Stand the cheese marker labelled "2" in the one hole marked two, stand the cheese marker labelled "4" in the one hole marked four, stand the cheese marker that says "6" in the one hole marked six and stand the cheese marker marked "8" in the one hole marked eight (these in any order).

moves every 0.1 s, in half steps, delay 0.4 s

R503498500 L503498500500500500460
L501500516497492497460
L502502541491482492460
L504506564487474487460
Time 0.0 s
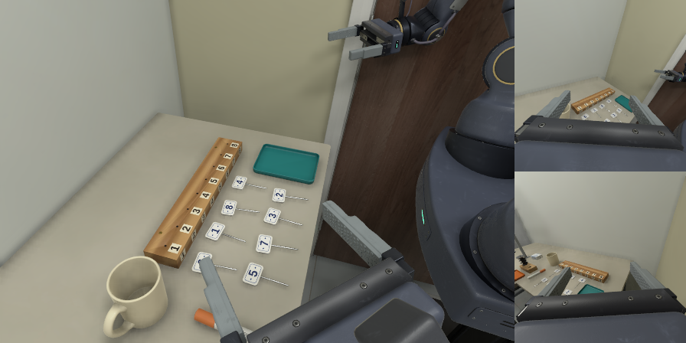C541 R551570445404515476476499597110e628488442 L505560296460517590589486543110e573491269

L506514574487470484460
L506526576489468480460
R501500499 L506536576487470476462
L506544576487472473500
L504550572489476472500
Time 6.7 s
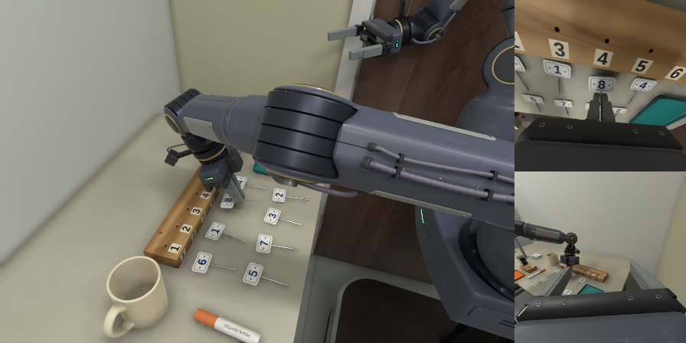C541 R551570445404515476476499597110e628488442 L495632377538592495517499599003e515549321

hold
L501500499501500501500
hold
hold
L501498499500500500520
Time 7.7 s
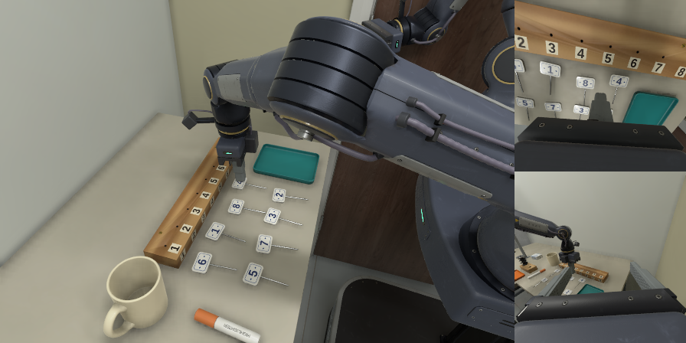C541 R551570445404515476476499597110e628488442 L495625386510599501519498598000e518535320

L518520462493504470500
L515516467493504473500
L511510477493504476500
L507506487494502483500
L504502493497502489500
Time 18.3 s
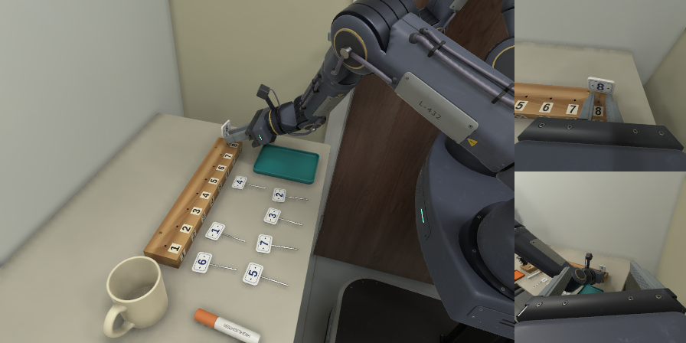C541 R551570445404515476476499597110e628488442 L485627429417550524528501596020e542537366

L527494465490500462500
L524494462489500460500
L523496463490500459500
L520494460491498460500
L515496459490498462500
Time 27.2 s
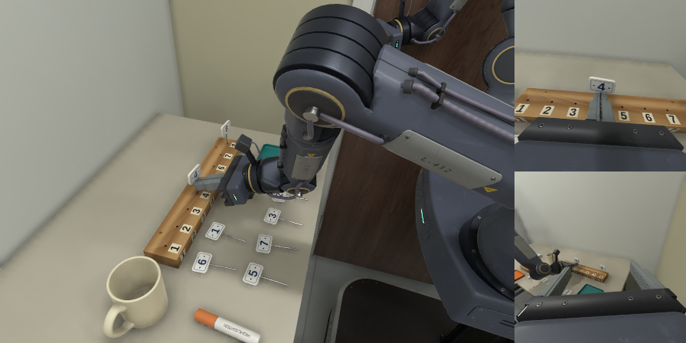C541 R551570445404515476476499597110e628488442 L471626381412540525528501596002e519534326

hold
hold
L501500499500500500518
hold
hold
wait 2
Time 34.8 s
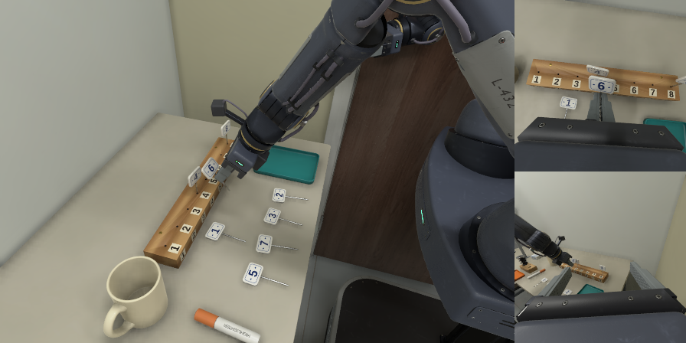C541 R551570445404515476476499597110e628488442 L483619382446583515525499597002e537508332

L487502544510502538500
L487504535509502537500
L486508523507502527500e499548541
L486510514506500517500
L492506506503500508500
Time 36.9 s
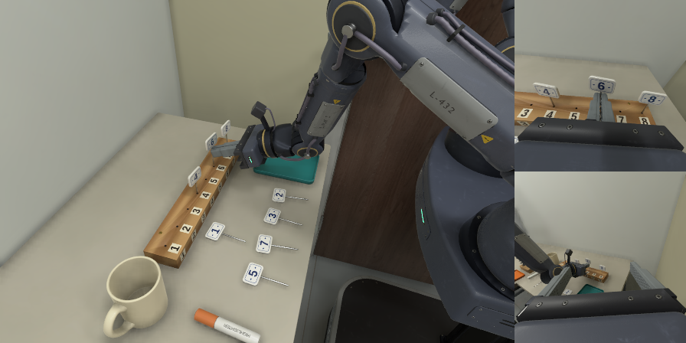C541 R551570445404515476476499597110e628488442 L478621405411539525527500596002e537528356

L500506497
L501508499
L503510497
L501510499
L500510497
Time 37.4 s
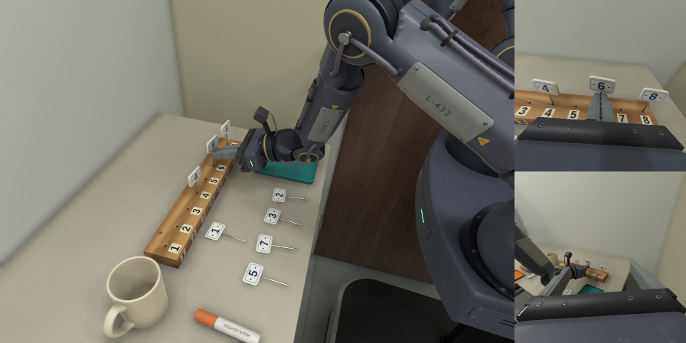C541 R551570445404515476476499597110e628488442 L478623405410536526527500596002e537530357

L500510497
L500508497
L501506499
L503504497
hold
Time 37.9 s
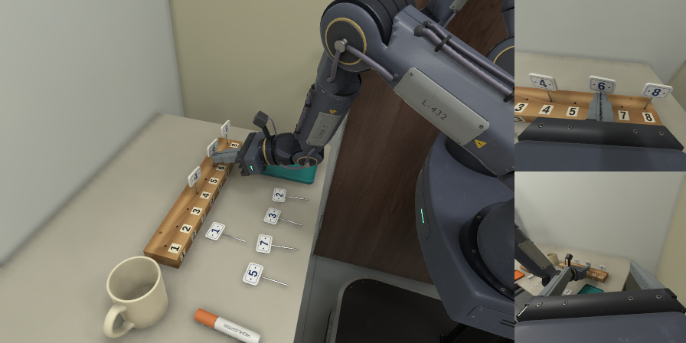C541 R551570445404515476476499597110e628488442 L478626405410536526527500596002e536533358

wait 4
L500500497
hold
hold
L500500497500500500518
hold
hold
hold
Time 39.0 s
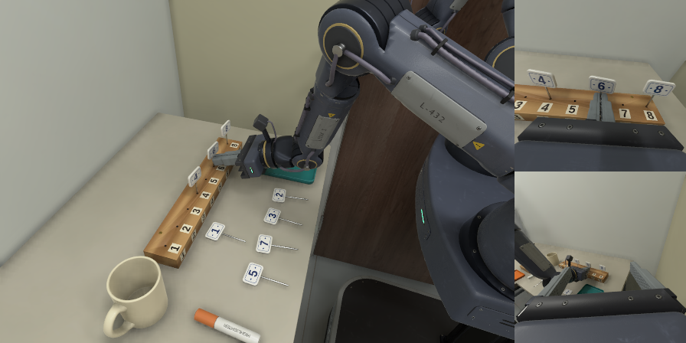C541 R551570445404515476476499597110e628488442 L478627405410536526527500596002e536534358

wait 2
L514498494499500496500
L535496487496500487500
L551496483494498477500
L552496481494498469500e511446477
L548496483493498462500
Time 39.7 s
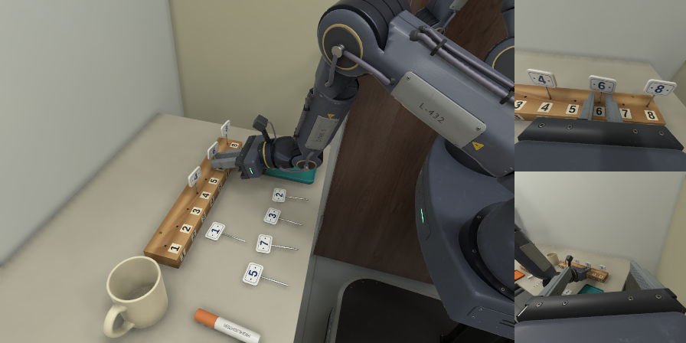C541 R551570445404515476476499597110e628488442 L478628405410536526527500596020e536535358

L545494483491498460500
L547494481491498460500
L548496480491498460500
L545496480491498460500
L545496480491498460500
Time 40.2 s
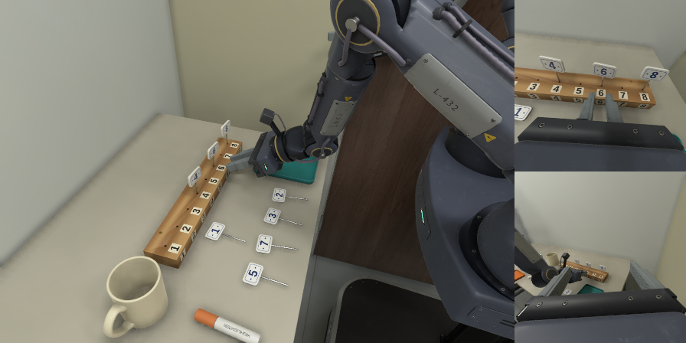C541 R551570445404515476476499597110e628488442 L489627401420556522526499596020e538524353

L545494480491498460500
L545496480491498460500
L545498480491498460500
L542498480491498460500
L542498480491498460500
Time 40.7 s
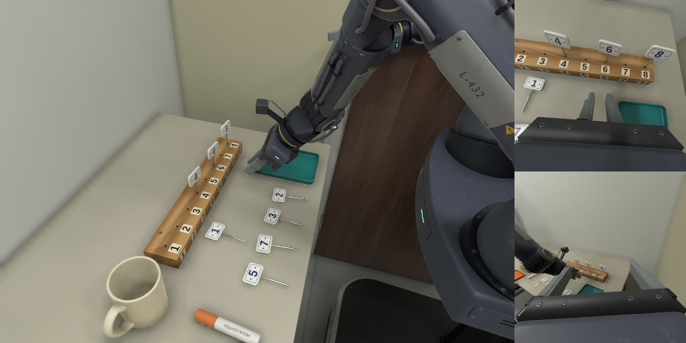C541 R551570445404515476476499597110e628488442 L500626396444582516524498597020e540513345

L540500480491498460500
L537502483491498460500
L535502484491498460500
L534504486491498460500
L531506486491498460500
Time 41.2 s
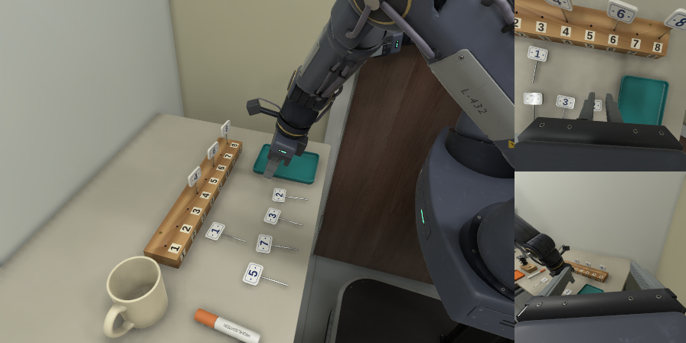C541 R551570445404515476476499597110e628488442 L511625392475597508522497598020e533513333

L527508487491498460500
L523510489491498460500
L518512490491498460500
L514514491493498462500
L511514494493500467500
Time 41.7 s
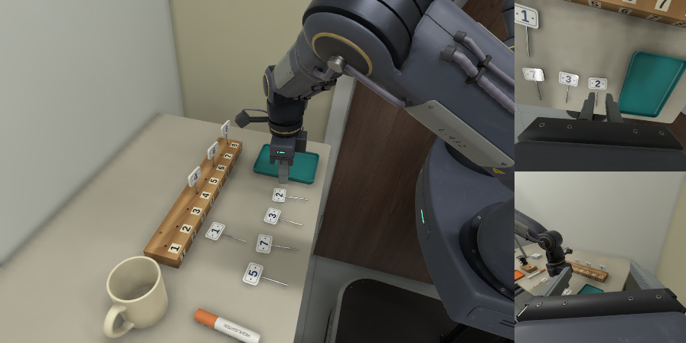C541 R551570445404515476476499597110e628488442 L520626388511599500519498598020e525522325

L507516496493500476500e486554509
L506512497496500484500e489544503
L503506497
hold
hold
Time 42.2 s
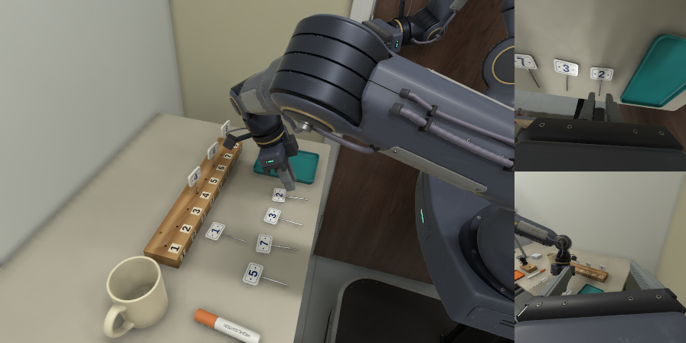C541 R551570445404515476476499597110e628488442 L524630386543590493517499598020e518537325

hold
hold
L501514499
L501526499
L501530499
L500524497
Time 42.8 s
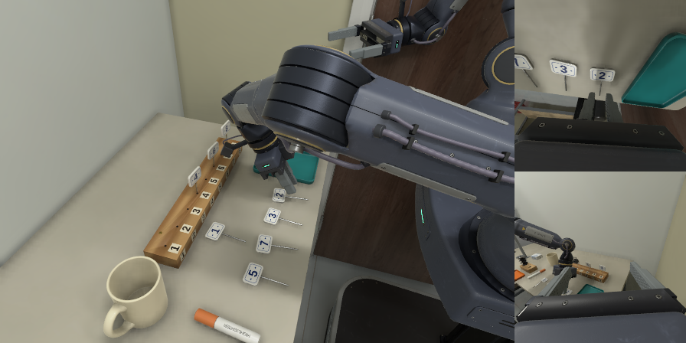C541 R551570445404515476476499597110e628488442 L525632386549587491517500598020e517543326

L501520499
L501512499
L501506499
hold
L500502497500500500480
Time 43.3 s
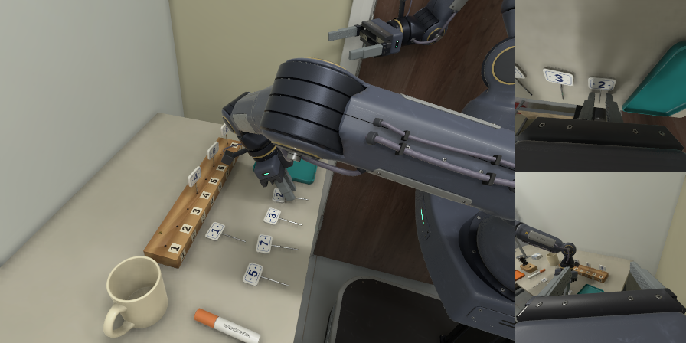C541 R551570445404515476476499597110e628488442 L525638386549587491518500598020e516546327

hold
hold
hold
hold
hold
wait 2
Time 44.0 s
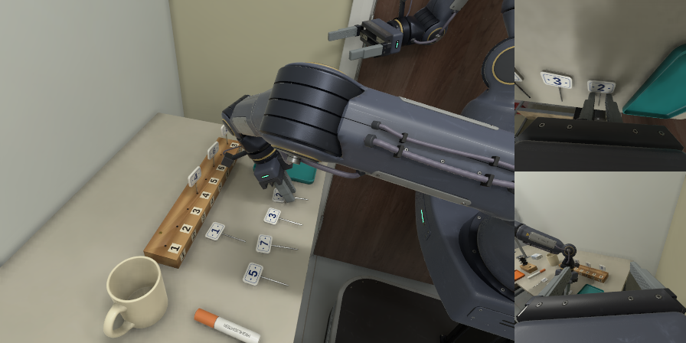C541 R551570445404515476476499597110e628488442 L525639386549587492518500598012e516547327

L497482494501500510500
L490462490504500521500
L480452486507500530500
L473458482509502534500
L466462477509502537500
L459466473509502540500
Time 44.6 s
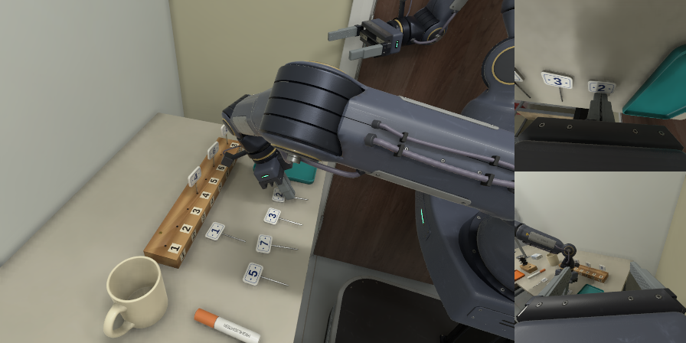C541 R551570445404515476476499597110e628488442 L524638386547588492517500598001e516546327

L453470470509502540500
L448472468509502540500
L445474465510502538500
L442476462509502540500
L438480461509502540500
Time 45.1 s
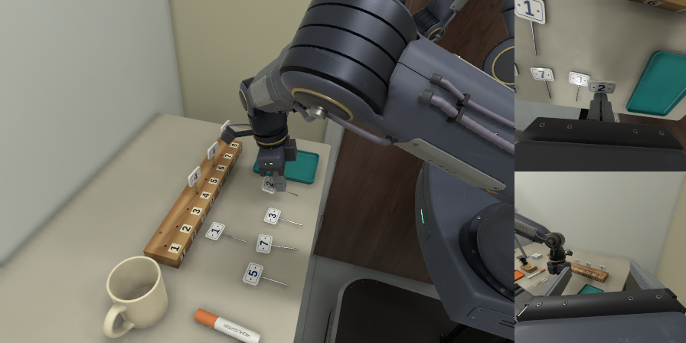C541 R551570445404515476476499597110e628488442 L516628381518598498519498598001e521527319

L436482462507502538500
L433484462507502538500
L433486462509502540500
L435490463509502540500
L436492465509502540500
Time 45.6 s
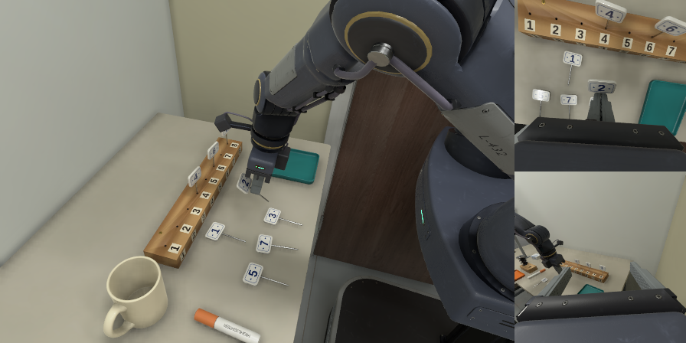C541 R551570445404515476476499597110e628488442 L501621372483598506521497598001e529513311

L438494466509502540500e490508487
L443496469509502540500
L442500473510502541500
L448502479510502541500
L453504485509502540500
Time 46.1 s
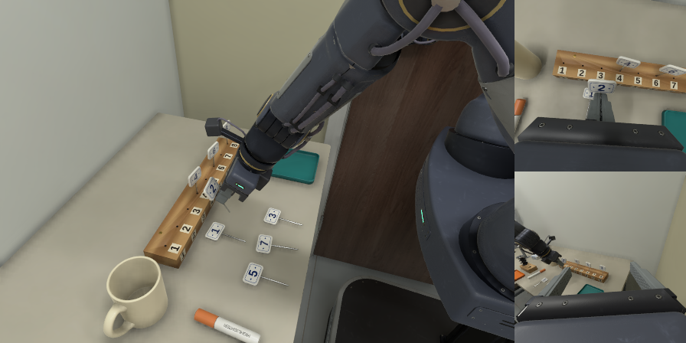C541 R551570445404515476476499597110e628488442 L484619363451586514524498597001e534506312

L462504490509502537500
L467506496507502530500
L476508499504502518500
L487506499
L496502499
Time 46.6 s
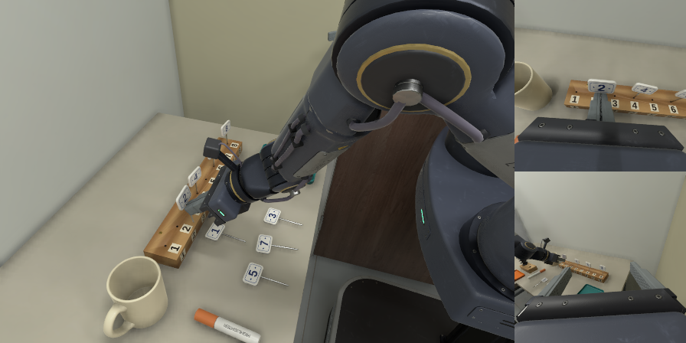C541 R551570445404515476476499597110e628488442 L470619357425563521526499597001e525518302

L500498497501500501500
L501498499
hold
hold
hold
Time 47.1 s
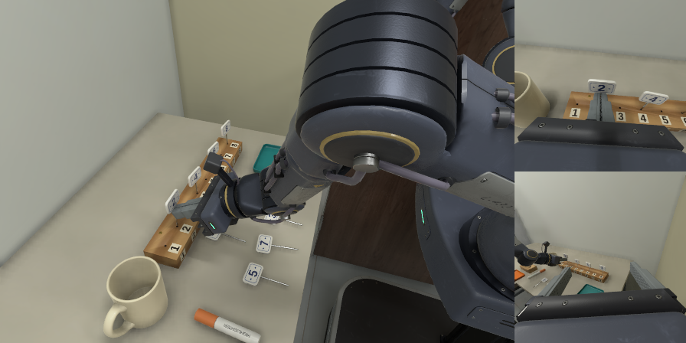C541 R551570445404515476476499597110e628488442 L464621356417551523527500596001e521526300

hold
L501498501
hold
hold
hold
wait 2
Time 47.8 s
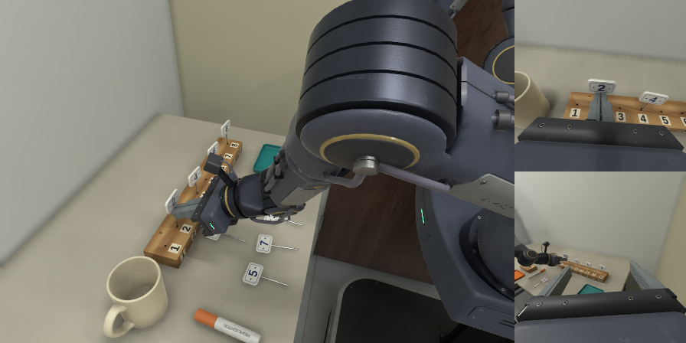C541 R551570445404515476476499597110e628488442 L464621357417551524527499596001e521526299

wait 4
L501500499
L501504496
L501504496
L500504497
L500504500
L501506499
L501508499
L501510499
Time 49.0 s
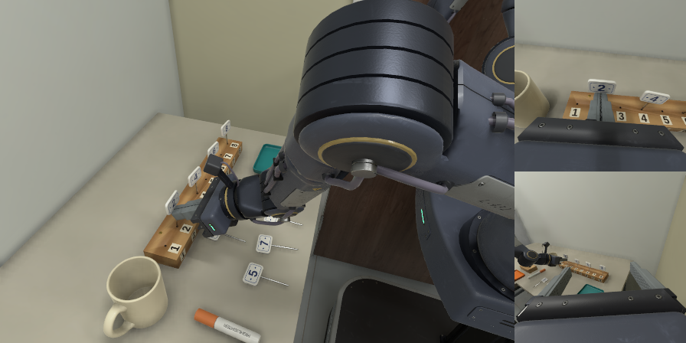C541 R551570445404515476476499597110e628488442 L464622356417551524527499596001e520527299

L501510499
L501510499
L501510499
L503510500
L503508500
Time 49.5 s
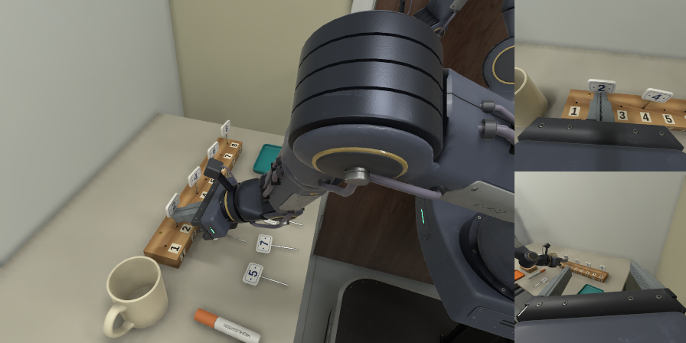C541 R551570445404515476476499597110e628488442 L464624356417551524527499596001e519529300

L501506499
hold
hold
L501500499500500500519
hold
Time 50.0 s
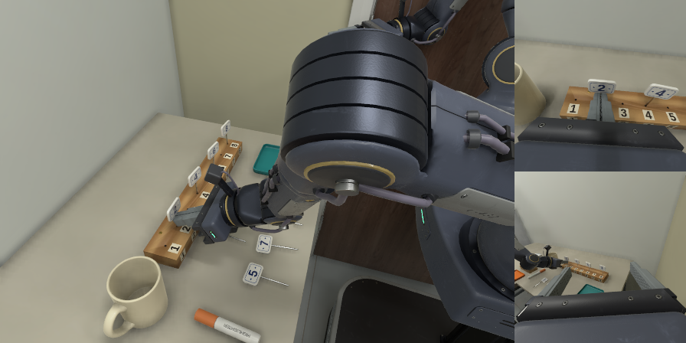C541 R551570445404515476476499597110e628488442 L464627356417551524527499596001e518532300

hold
hold
hold
hold
L504496499
L527494493500500497500
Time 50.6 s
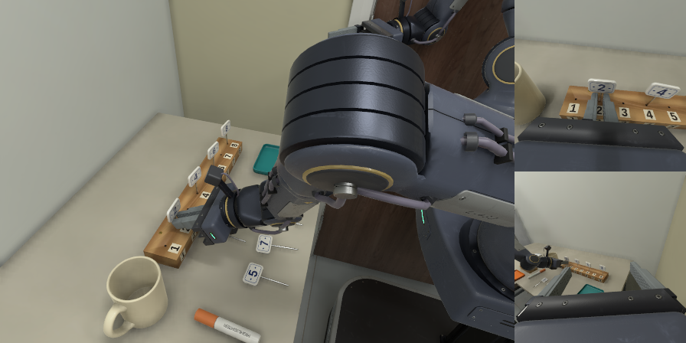C541 R551570445404515476476499597110e628488442 L464627356417551524527499596017e518532300

L554486486499500493540
L571470480496500484540
L575452479493500476540
L568436480491500472540e568388497
L554430483490500470528
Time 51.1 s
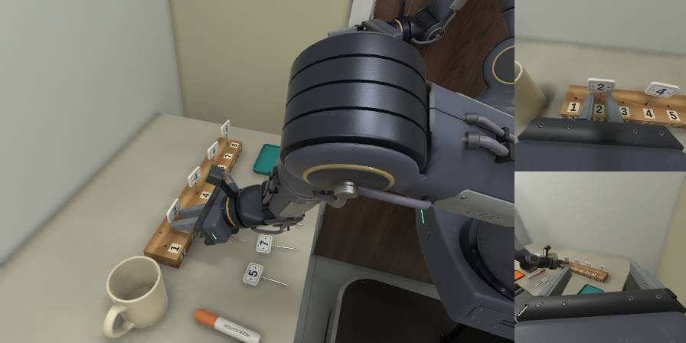C541 R551570445404515476476499597110e628488442 L466627356418551524527499596020e518531299

L537438489491500475500
L524450496496500479500
L513468499
L504486499
hold
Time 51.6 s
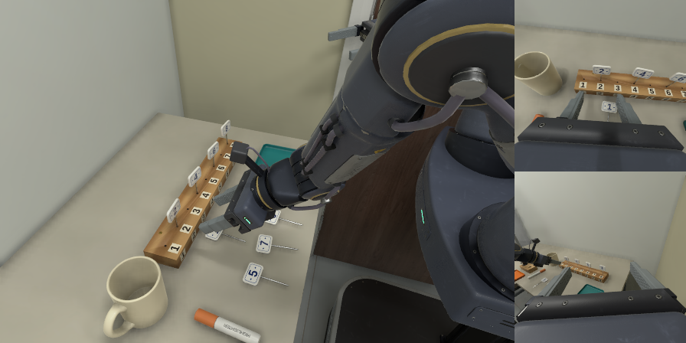C541 R551570445404515476476499597110e628488442 L483615351429568520527500596060e532509297

hold
hold
hold
hold
hold
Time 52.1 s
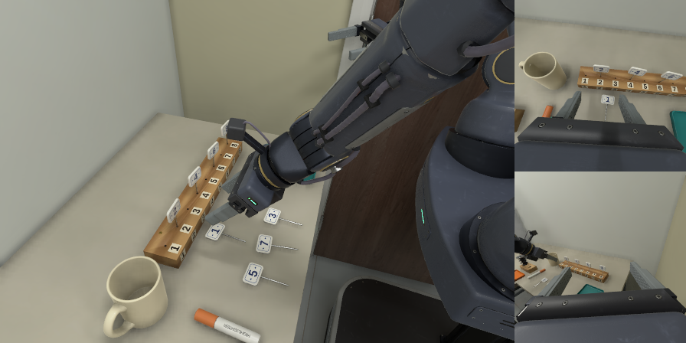C541 R551570445404515476476499597110e628488442 L486608350436575518527499596070e540500298

hold
hold
hold
hold
hold
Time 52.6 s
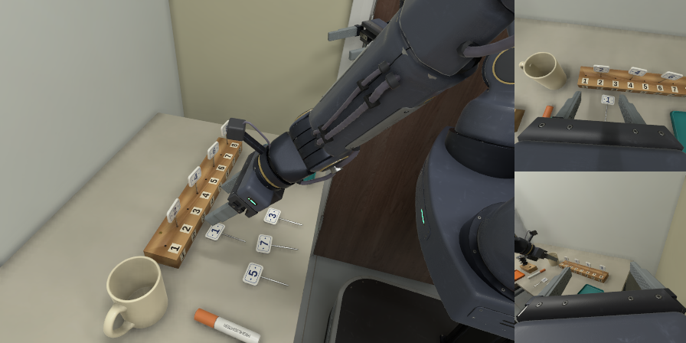C541 R551570445404515476476499597110e628488442 L486608350436575518527499596070e540500298

hold
hold
hold
hold
hold
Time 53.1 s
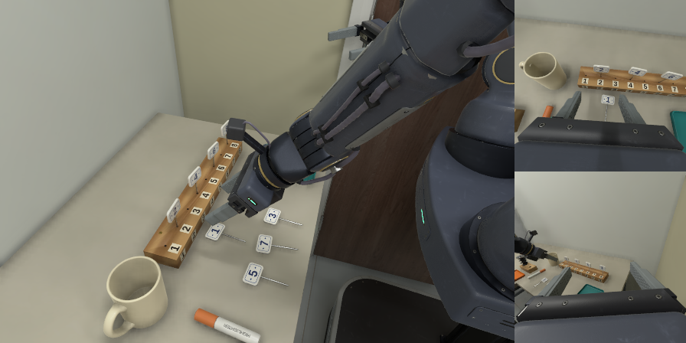C541 R551570445404515476476499597110e628488442 L486608350436575518527499596070e540500298

done
